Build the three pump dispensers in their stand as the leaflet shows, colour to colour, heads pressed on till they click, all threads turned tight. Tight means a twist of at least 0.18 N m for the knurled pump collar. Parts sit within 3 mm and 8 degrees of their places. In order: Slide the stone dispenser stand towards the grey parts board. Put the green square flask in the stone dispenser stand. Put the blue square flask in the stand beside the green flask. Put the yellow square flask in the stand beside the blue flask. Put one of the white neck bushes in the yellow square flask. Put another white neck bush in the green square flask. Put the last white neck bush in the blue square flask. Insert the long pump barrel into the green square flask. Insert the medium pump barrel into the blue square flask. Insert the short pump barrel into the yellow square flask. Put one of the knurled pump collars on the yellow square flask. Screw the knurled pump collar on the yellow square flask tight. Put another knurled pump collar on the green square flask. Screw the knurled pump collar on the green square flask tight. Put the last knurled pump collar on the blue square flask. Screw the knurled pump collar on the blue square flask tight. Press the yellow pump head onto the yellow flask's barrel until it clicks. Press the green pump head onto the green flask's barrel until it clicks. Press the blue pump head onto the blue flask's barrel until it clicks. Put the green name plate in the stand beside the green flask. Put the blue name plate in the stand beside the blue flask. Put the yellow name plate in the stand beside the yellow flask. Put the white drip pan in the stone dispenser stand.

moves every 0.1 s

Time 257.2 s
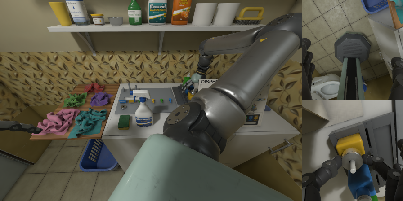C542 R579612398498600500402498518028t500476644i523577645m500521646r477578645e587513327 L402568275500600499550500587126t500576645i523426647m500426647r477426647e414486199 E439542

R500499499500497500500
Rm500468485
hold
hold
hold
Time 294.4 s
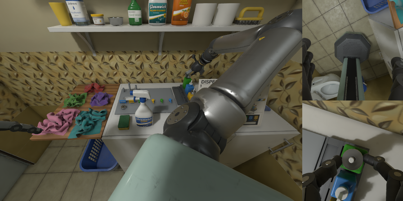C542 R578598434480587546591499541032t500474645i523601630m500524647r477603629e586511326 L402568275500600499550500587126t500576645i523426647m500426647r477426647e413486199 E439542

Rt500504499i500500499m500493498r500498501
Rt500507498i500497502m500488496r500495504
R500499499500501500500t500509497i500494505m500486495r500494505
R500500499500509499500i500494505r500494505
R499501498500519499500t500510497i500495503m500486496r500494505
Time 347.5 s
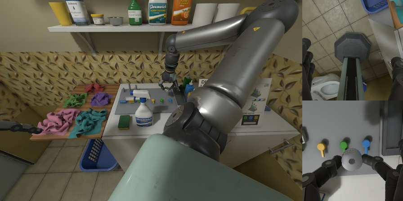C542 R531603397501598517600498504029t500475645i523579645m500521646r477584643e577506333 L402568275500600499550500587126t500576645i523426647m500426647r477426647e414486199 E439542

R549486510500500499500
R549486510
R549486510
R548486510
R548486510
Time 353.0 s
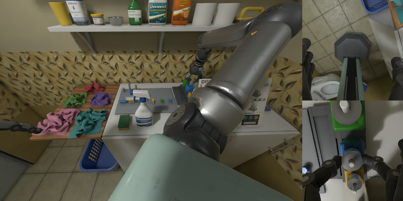C542 R579603416502598517600498504029t500475645i523579645m500521646r477584643e581508331 L402568275500600499550500587126t500576645i523426647m500426647r477426647e414486199 E439542

hold
R501500498500511500500
R501502498500524500500t500514496i500499500m500479492
R500502499500532500500t500512496m500481493
R500500499500537500500t500511497i500499500m500482494
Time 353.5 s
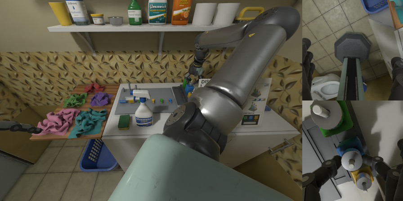C542 R579604416508598516594498467029t500475645i523578645m500521646r477584643e581510332 L402568275500600499550500587126t500576645i523426647m500426647r477426647e413486199 E439542

R500499499500539500500m500484494
R500499499500539500500t500510497m500484495
R501499498500535500500m500485495
R501499498500528500500e490503512
R501499498500516500500t500509497
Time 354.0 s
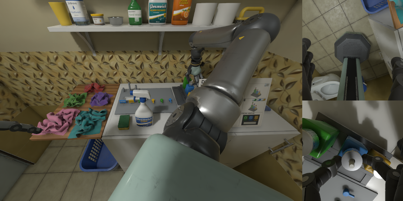C542 R579604416516598508557498418029t500475645i523578645m500521647r477584643e577513338 L402568275500600499550501587126t500576645i523426647m500426647r477426647e414486199 E439542

R500499498500505500500m500486495
hold
Rt500509498
Rt500507499m500489497r500504498
Rt500502499m500496499r500501499
Rt500500499m500501500r500499500
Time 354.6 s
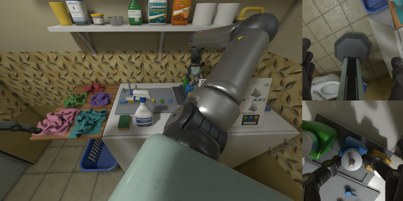C542 R579604416516598508556498417030t500474645i523578645m500522647r477585642e577513339 L402568275500600499550500587126t500576645i523426647m500426647r477426647e414486199 E439542

Rt500499500r500499501
Rm500501500
Rt500499500
Rt500497500i500505498m500504500r500502499
Rt500495500m500505500r500503498
Rt500496500m500504500
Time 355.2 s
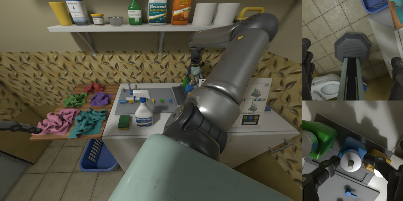C542 R579604416516598508556498417040t500470645i523582644m500527647r477586642e577513339 L402568275500600499550500587126t500576645i523426647m500426647r477426647e414486199 E439542

Rt500498500i500505497m500503500r500504498
R500499499500498500500t500501500i500512493r500510493
R500498499500486500500i500513491r500508495
R500497498500471500500i500513491r500511492
R501497497501460500500i500510492r500508493
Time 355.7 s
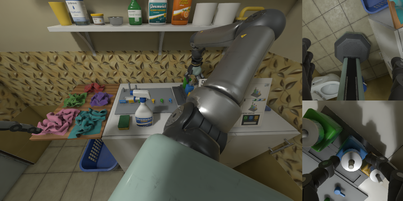C542 R579604416513598512578497437042t500470645i523597634m500529647r477596635e578511336 L402568275500600499550501587126t500576645i523426647m500426647r477426647e414486199 E439542

R501498497501454500500r500507494
R501499497500451500500i500504497r500507494
R501499498500451500500i500502498
R501499499501456500500r500504496
R501499499501464500500
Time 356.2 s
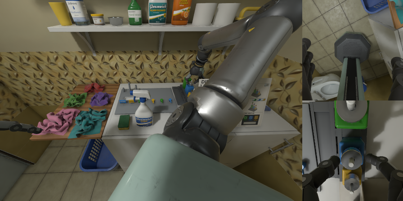C542 R579604416499598518598497519042t500470645i523602630m500529647r477602630e578505330 L402568275500600499550500587126t500576645i523426647m500426647r477426647e414486199 E439542

R501499499500479501500
hold
hold
hold
Rt500501500m500497499
Rt500504500m500494499
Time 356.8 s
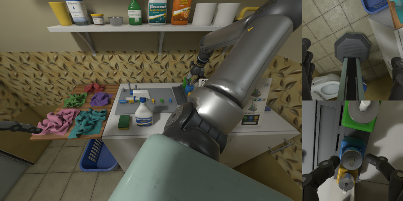C542 R579604416497598517595498530040t500470645i523602629m500528647r477603629e578504330 L402568275500600499550500587126t500576645i523426647m500426647r477426647e414486199 E439542

hold
Rt500505500m500495500
Rt500504500m500496500
Rt500499500m500496500
Rt500502500i500500501m500496499r500499501
Rt500506498i500497503m500492497r500496503
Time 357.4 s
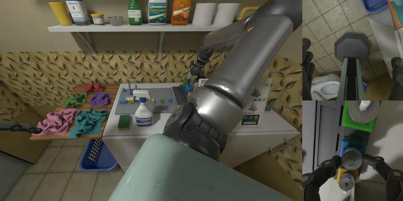C542 R579604416497598517595498530032t500473645i523602629m500522647r477603629e578505330 L402568275500600499550500587126t500576645i523426647m500426647r477426647e414486199 E439542

R500499498501502500500t500509498i500494505m500488496r500494505
R500499498501515499500i500494505r500494505
R500500498500529499500t500509498i500494505m500488497r500494505e503508504
R499500499500540500500i500494505r500494505
R499500499500547500500i500493505r500493505
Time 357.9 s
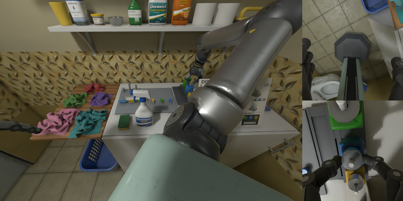C542 R579604416503598518600497500029t500475645i523596635m500522646r477595635e579507331 L402568275500600499550500587126t500576645i523426647m500426647r477426647e414486199 E439542

R499500499500549500500i500493505m500487496r500493504
R499500499500548500500r500493504
R499500499500542500500i500495503r500493504
R500500499499535500500i500497502r500493504
R501500499499521500500r500493504
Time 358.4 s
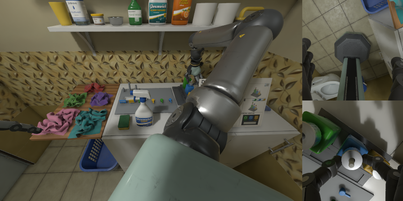C542 R578604416515598510565497424029t500475645i523587641m500522646r477585642e576512338 L402568275500600499550500587126t500576645i523426647m500426647r477426647e414486199 E439542

hold
Rm500488496r500496502
hold
Rt500506498i500501499m500491497
Rt500502499i500501500m500497499r500501500
Rt500499500m500501500
hold
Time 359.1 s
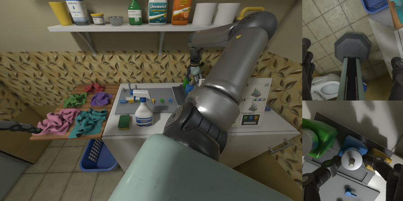C542 R578604416516598507556497417032t500473645i523587641m500523646r477580645e576512339 L402568275500600499550500587126t500576645i523426647m500426647r477426647e414486199 E439542

Rt500499500m500501500
Rt500499500m500501500
Rt500497500m500503500
Rt500496500m500503500
hold
Rt500498500i500502499m500503500r500504497
R500498498501498500500t500501500i500509494r500511493
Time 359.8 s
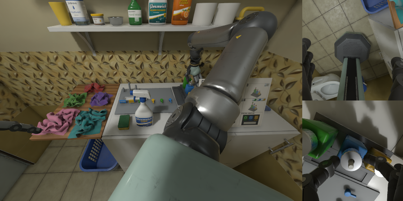C542 R578604416516598507556497417040t500469645i523588641m500527646r477580645e576512339 L402568275500600499550500587126t500576645i523426647m500426647r477426647e414486199 E439542

R501497498501486500500t500501500i500511492r500514492
R502497498500471500500i500509493r500513491e506495491
R501497499500460500500i500507494r500512491
R501498499500454500500r500508493
R502499499500451500500r500509492
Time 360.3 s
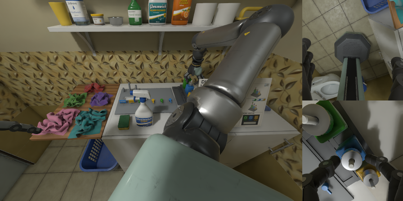C542 R579604416510598515592497461041t500470645i523598634m500528646r477596635e578508333 L402568275500600499550500587126t500576645i523426647m500426647r477426647e413486199 E439542

R501499499501452500500i500504496r500507494
R501499498501458501500r500504496
R501499498500465501500i500503498r500504497
R501498499500480500500i500505496r500501499
Ri500504496r500501499
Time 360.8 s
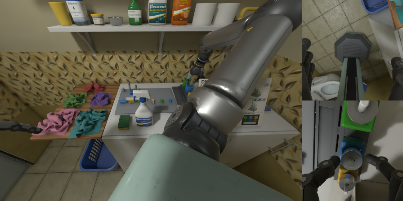C542 R579604416498598517596497529041t500470645i523600632m500528646r477603629e578504330 L402568275500600499550500587126t500576645i523426647m500426647r477426647e413486199 E439542

Ri500503497
hold
Ri500503498
hold
Rt500503500m500497500
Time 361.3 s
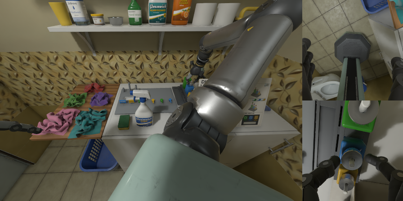C542 R579604416498598517596497529041t500470645i523601631m500528646r477603629e578504330 L402568275500600499550500587126t500576645i523426647m500426647r477426647e414486199 E439542

Rt500505500m500495500
Ri500501499
Rt500504500m500495500
Rt500504500m500495500
Rt500501500m500498500
Rt500504499i500498502m500493498r500497502
Rt500507498i500494505m500488496r500494505
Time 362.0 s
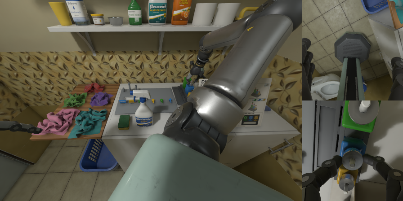C542 R579604416498598517596497529031t500474645i523602629m500523647r477602630e578504330 L402568275500600499550500587126t500576645i523426647m500426647r477426647e414486199 E439542

R500500499500507500500t500508497m500487495r500494505e504506501
R500501498500521500500t500510497i500494505m500487496r500494505
R500501498500534501500i500494505r500494505
R500501499500543500500i500493505r500493505
R500501499500549500500i500493505r500493504
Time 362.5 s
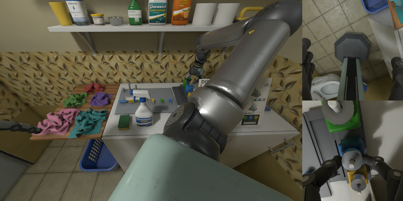C542 R579604416505598517598498483029t500475644i523593637m500522646r477593637e579508332 L402568275500600499550500587126t500576645i523426647m500426647r477426647e414486199 E439542

R500500499500550500500t500509498r500493504
R500500499500546500500i500495503r500493504
R500501499500539500500r500493504
R501501499500528500500r500493504
R501500499500513500500i500497502r500494503
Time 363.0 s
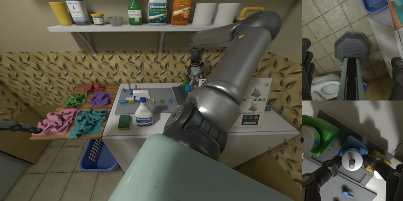C542 R579604416516598509559498419029t500475645i523586642m500522646r477582643e577512338 L402568275500600499550500587126t500576645i523426647m500426647r477426647e414486199 E439542

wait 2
Rt500507498m500491497
Rt500502499i500501499m500497499r500501500
Rt500499500i500501499m500501500
hold
Rt500499500
Rt500499500m500501500
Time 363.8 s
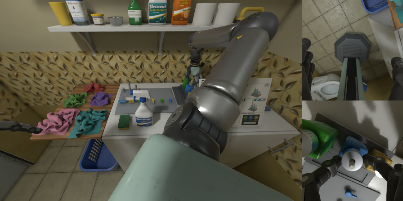C542 R579605416516598508556498417032t500473645i523585642m500523646r477580645e576512339 L402568275500600499550500587126t500576645i523426647m500426647r477426647e414486199 E439542

R500499498500500500500t500497500m500503500
Rt500496500m500504500
Rm500503500
R501499499t500499500i500503498r500504498
R501499499500497500500i500510493m500501500r500512493
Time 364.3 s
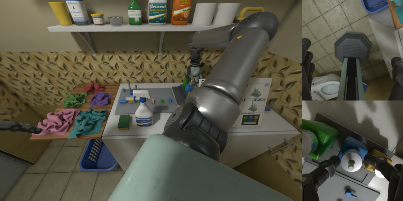C542 R579605416516598508557498418040t500470645i523586641m500527646r477582644e576512339 L402568275500600499550500587126t500576645i523426647m500426647r477426647e414486199 E439542

R501498498500485500500i500513491r500517489e503499497
R501497498500472500500i500512491m500501500r500516489
R501497498501461500500i500509493r500512491
R501498498501454500500
R501498498500451500500i500503497r500504497
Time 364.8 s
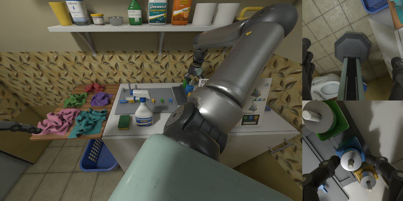C542 R579604416508598516595497469040t500470645i523601630m500528646r477601631e579508333 L402568275500600499550500587126t500576645i523426647m500426647r477426647e413486199 E439542

R501499499500451500500i500502498e502494492
R500499499500457500500
R501499499501465501500r500501499
R501499498501480501500
R501498498500493500500
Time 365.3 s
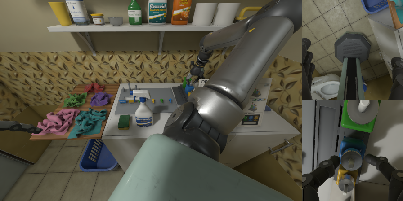C542 R579604416497598518595498530040t500470645i523602629m500528646r477601630e579505330 L402568275500600499550500587126t500576645i523426647m500426647r477426647e414486199 E439542

hold
hold
Rt500501500m500499500
Rt500505500m500496500
hold
R500499498t500505500m500496500
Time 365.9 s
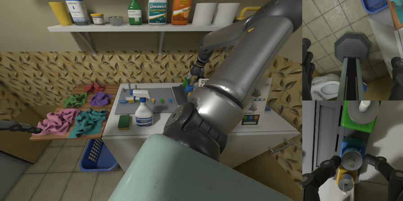C542 R579604416497598517595498530035t500473645i523602629m500525646r477601630e578505330 L402568275500600499550500587126t500576645i523426647m500426647r477426647e414486199 E439542

Rt500505500m500496500
Rt500501500m500500501
Rt500503499i500499501m500495499r500500499
Rt500506498i500496503m500489497r500497502
R500499499500503500500t500508498i500494505m500486496r500494505
R500500499500515500500i500494505m500488496r500494505
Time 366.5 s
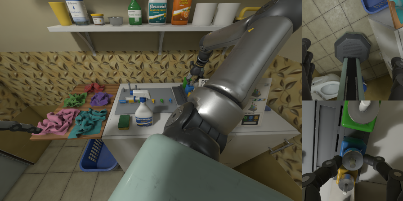C542 R579604416497598517596498528030t500475645i523599632m500523646r477595635e578505330 L402568275500600499550500587126t500576645i523426647m500426647r477426647e414486199 E439542

R500501498500529500500t500509497i500494505m500487496r500496503
R500501498500540500500i500493505r500496502
R500500499500547500500i500493504r500497502e501512510
R500500499500549500500t500509498i500493504r500496502
R500501499500548500500i500493504r500494503
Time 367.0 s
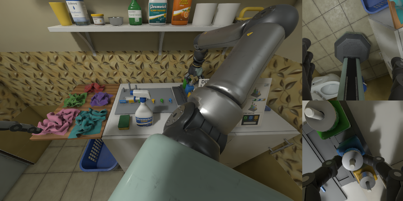C542 R579605416510598515589498455030t500475645i523589639m500523646r477589640e579510334 L402568275500600499550500587126t500576645i523426647m500426647r477426647e414486199 E439542

R500500498500543500500
R500500498500535500500i500495503r500494503
R501500498500521500500i500495503r500494503
Ri500495503r500494503
R501500498i500495503
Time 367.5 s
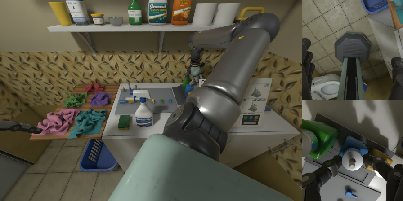C542 R579605416516598509555498417030t500475645i523581643m500523646r477580644e577513338 L402568275500600499550500587126t500576645i523426647m500426647r477426647e414486199 E439542

hold
Rt500507498i500498501m500491497
Rt500502499i500501499m500497499r500501500
Rt500499500i500502499m500501500
hold
Rt500499500m500501500
Rt500499500m500501500
Rt500497500m500503500
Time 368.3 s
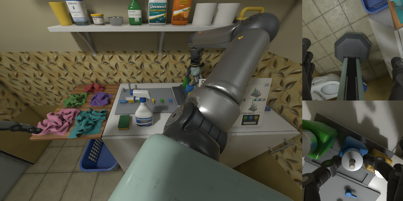C542 R579605416516598508556498417034t500473645i523581644m500524646r477579645e577513338 L402568275500600499550500587126t500576645i523426647m500426647r477426647e414486199 E439542

Rt500496500m500503500
Rt500497500
Rt500499500
R500499499500498500500
R500498499500486500500i500510494r500510494
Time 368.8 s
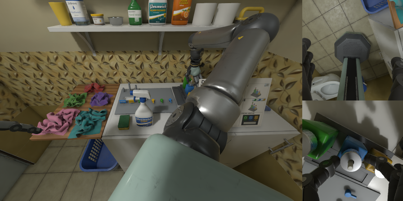C542 R579605416516598508557498418040t500470645i523581644m500527646r477579645e577513338 L402568275500600499550500587126t500576645i523426647m500426647r477426647e414486199 E439542

R501497498500472500500i500514492m500501500r500516490
R502497498500460500500i500513492r500517489e507492487
R501498498501454500500i500512491r500513491
R501498499501452500500i500509493r500509493
R501499499500451500500i500507494
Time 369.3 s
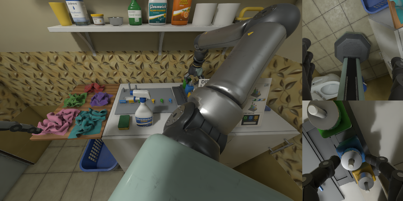C542 R579604416506598517597498477040t500470645i523599632m500528646r477599632e579508332 L402568275500600499550500587126t500576645i523426647m500426647r477426647e413486199 E439542

R501499499500457500500r500503497
R501499499501465500500r500502498
R501499498501480500500i500501499
R500498498500494501500
R500498499
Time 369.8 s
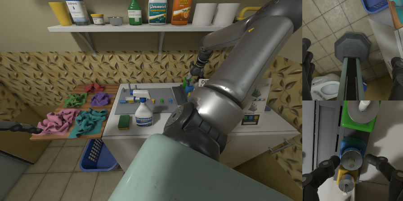C542 R579605416497598518596498529041t500470645i523602629m500528646r477602629e579505330 L402568275500600499550500587126t500576645i523426647m500426647r477426647e413486199 E439542

R500499499500500500500
Rt500502500m500499500
Rt500505500m500496500
hold
Rt500505500m500496500
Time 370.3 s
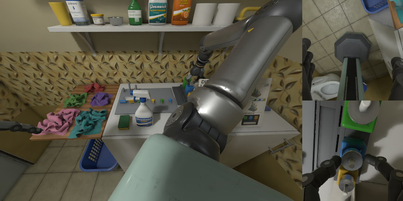C542 R579605416497598517596498529035t500473645i523602629m500525646r477602629e579505330 L402568275500600499550500587126t500576645i523426647m500426647r477426647e413486199 E439542

Rt500505500m500496500
Rt500502500m500496500
Rt500502499m500497499
Rt500505498i500497503m500492498r500497503
Rt500509497i500494505m500488496r500494505
Ri500494505m500488496
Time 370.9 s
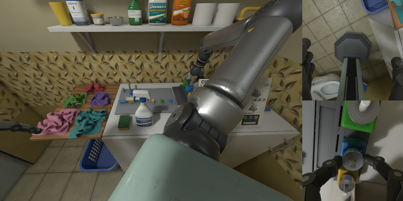C542 R579605416497598517596498529029t500476645i523598633m500523646r477599633e579505330 L402568275500600499550500587126t500576645i523426647m500426647r477426647e413486199 E439542

R500499498500502500500i500494505m500487496r500494505
R500499498500514500500i500494505r500494505e503506502
R500500498500528500500i500493505r500493505
R500500499500540500500i500493504r500493505
R500500499499546500500t500509498i500494504
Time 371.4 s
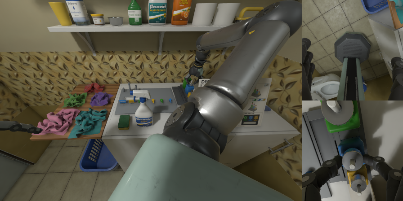C542 R579605416505598517598498482029t500476645i523589640m500523646r477590639e580507331 L402568275500600499550500587126t500576645i523426647m500426647r477426647e413486199 E439542

R499500499499549500500i500493504r500495503
R499500499500548500500i500493504r500497502
R500500499500543499500i500496502
R501500498500535500500i500497502r500498501e494513515
R501500498500521500500i500497501r500499500
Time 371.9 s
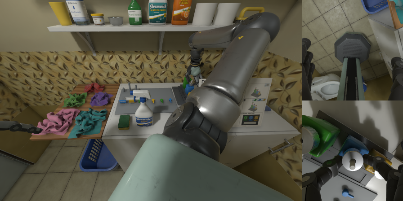C542 R579605416515598508558498418029t500476645i523582644m500523646r477585642e577513338 L402568275500600499550500587126t500576645i523426647m500426647r477426647e414486199 E439542

hold
Ri500499500r500498501
Ri500498501r500496502
Rt500506498m500491497r500497502
Rt500502499i500499500m500497499r500501500
Rt500499500i500501499m500501500r500503498
hold
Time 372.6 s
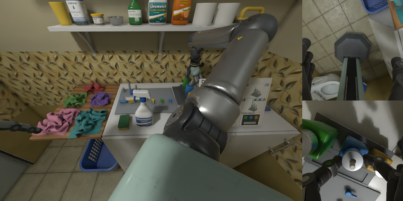C542 R579605416516598508556498417031t500475645i523578645m500523646r477584643e577513339 L402568275500600499550500587126t500576645i523426647m500426647r477426647e414486199 E439542

Rt500499500m500501500r500501499
Rt500499500m500501500
Rt500497500m500503500
Rt500496500m500503500
hold
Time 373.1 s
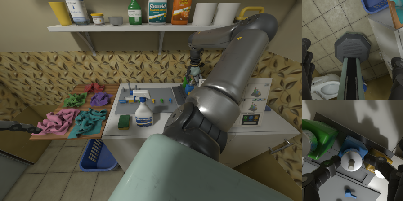C542 R579605416516598508556497417038t500471645i523579644m500527646r477585642e577513339 L402568275500600499550500587126t500576645i523426647m500426647r477426647e414486199 E439542

Rt500499500
R500498499500498500500t500499500i500508496r500506497
R500497499500486500500i500512493m500501500r500511493
R501497498500471500500i500514492r500511492
R502497497500460500500i500512492r500509493
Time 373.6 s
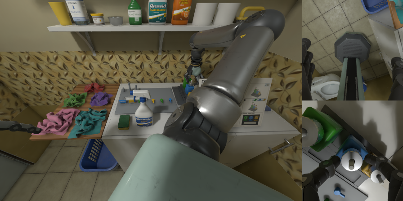C542 R579604416513598511578497437040t500470645i523592637m500528646r477594636e577511337 L402568275500600499550500587126t500576645i523426647m500426647r477426647e414486199 E439542

R502498498501454500500i500510493r500508493
R501499499501452500500i500508494e506492488
R501499499500452500500r500504496
R501499499500456500500i500503497r500503498
R501499498500465500500i500501499
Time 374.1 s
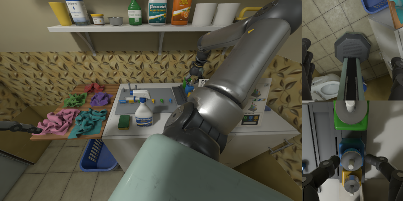C542 R579605416500599517598497518040t500470645i523601630m500528646r477599632e579506331 L402568275500600499550500587126t500576645i523426647m500426647r477426647e413486199 E439542

R500499498500480501500i500501499r500504496
R500498499501494501500i500503497r500503497
Ri500503497
R501499498
Rt500502500i500502498m500499500
Rt500505500m500496500
